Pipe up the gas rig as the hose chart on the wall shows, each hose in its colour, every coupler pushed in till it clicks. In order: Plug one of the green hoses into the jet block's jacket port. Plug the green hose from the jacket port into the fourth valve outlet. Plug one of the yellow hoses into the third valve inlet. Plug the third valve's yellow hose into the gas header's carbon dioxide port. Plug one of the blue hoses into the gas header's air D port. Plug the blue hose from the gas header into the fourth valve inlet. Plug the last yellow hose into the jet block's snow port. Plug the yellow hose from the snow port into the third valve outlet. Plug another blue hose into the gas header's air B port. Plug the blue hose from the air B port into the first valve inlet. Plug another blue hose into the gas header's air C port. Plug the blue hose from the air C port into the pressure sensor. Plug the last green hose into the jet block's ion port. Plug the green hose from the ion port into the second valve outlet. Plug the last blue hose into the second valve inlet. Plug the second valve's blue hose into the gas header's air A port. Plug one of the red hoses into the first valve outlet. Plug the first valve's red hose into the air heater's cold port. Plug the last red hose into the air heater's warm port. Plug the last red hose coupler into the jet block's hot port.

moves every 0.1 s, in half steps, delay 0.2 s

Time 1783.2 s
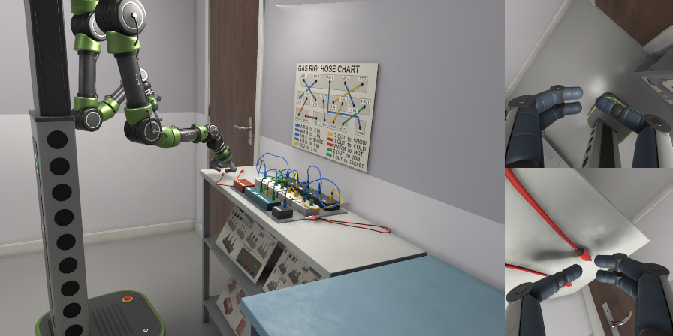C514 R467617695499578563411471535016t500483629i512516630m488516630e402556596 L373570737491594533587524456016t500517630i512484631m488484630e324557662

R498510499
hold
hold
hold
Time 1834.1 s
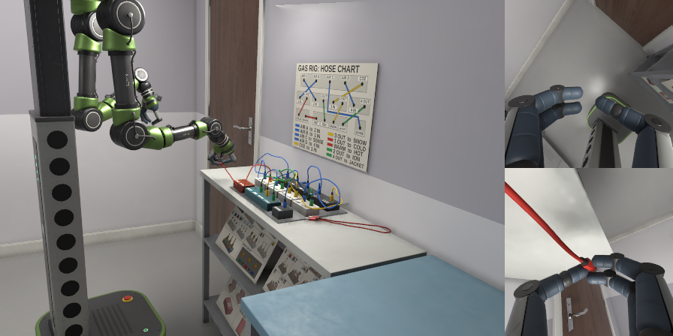C514 R466600677484576563402484494001t500490629i512512631m488504628e394558583 L373570737491594533587524456016t500517630i512484631m488484630e324557662

R511398497534534531500t500502499i500492495
R513414493536536534500
R511432492539538538500
R511444492541540539500
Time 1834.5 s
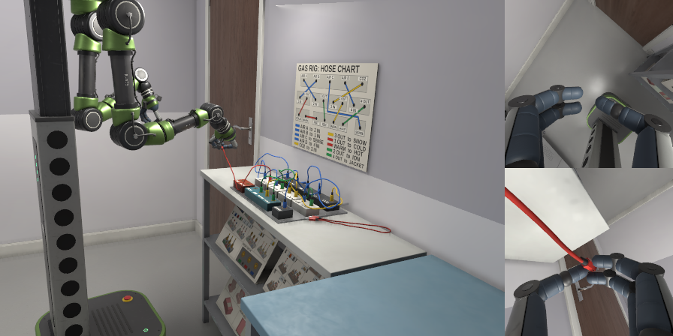C514 R467582677485563576405470507001t500490629i512512631m488504628e393558582 L373570737491594533587524456016t500517630i512484631m488484630e324557662

R509452491541540539500
R508458488538540540500
R508462488538540540500
R508466488538538540500
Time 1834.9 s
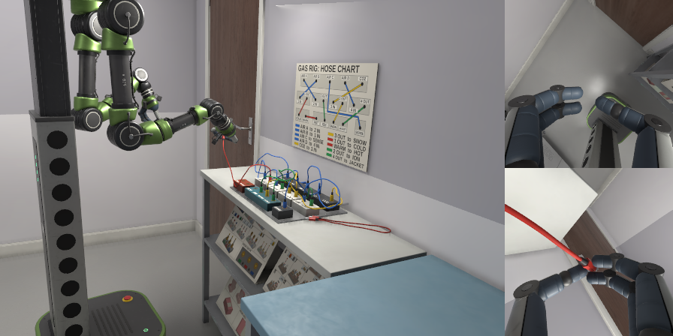C514 R469573677491545589415450517001t500489629i512512631m488504628e391558581 L373570737491594533587524456016t500517630i512484631m488484630e324557662

R507468490540538541500
R508468488540538541500
R508470488537538541500
R507470490537538541500
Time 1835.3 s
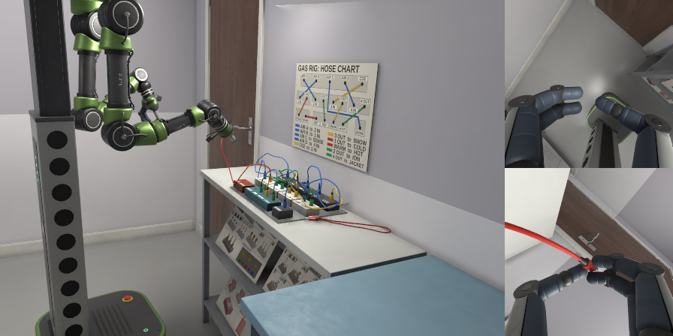C514 R471567675504523597433428520001t500489629i512512631m488504628e387557578 L373570737491594533587524456016t500517630i512484631m488484630e324557662

R507474490537538541500
R505474489539538542500
R506478488538536544500
R505478487538536544500
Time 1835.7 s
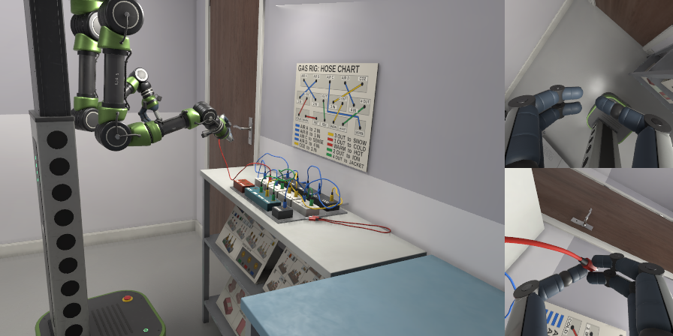C514 R473562674522506597456411515001t500489629i512512631m488504628e382557575 L373570737491594533587524456016t500517630i512484631m488484630e324557662

R505482487538536544500
R503484486536536543500
R504486484536536543500
R502488483537534546500
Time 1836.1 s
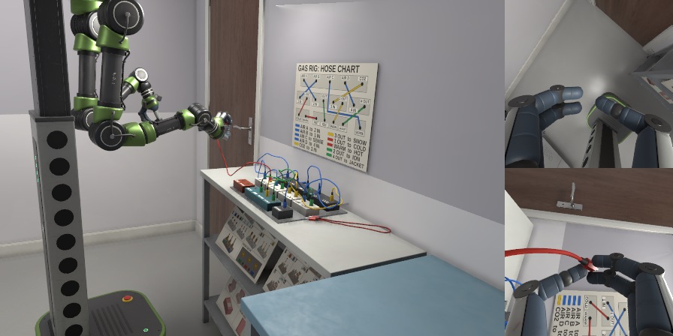C514 R475558672542494590482402501001t500489629i512512631m488504628e379556572 L373570737491594533587524456016t500517630i512484631m488484630e324557662

R503490481537534546500
R503492481537534546500
R503494481537534546500
R502496479536534548500
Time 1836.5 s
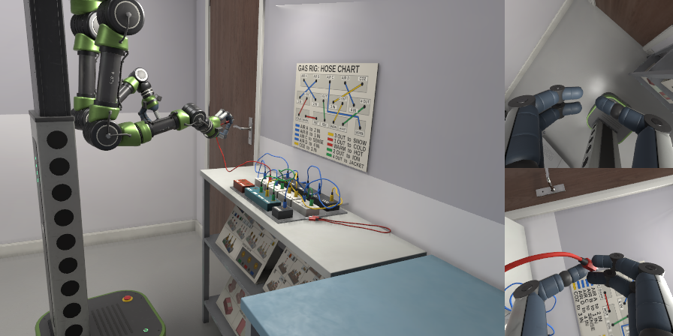C514 R476556669564489576508403479001t500489629i512512631m488504628e376555568 L373570737491594533587524456016t500517630i512484631m488484630e324557662

R502498479536534548500
R501502476536532548500
R500506473536532548500
R501508471535532547500
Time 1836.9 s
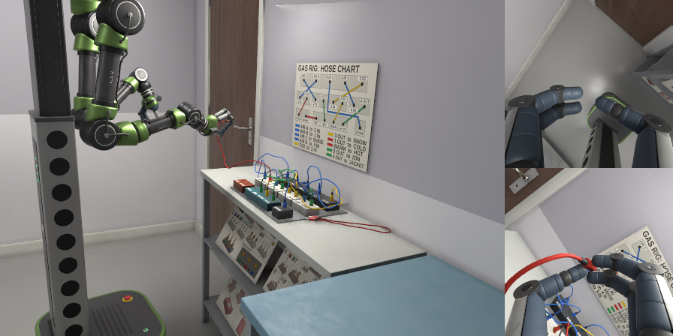C514 R477555666578494562525412460001t500489629i512512631m488504628e375555566 L373570737491594533587524456016t500517630i512484631m488484630e324557662

R499512470535534547500
R500516469536534548500t500504498i500495498m500500501
R499520466536532548500
R499520466536532548500
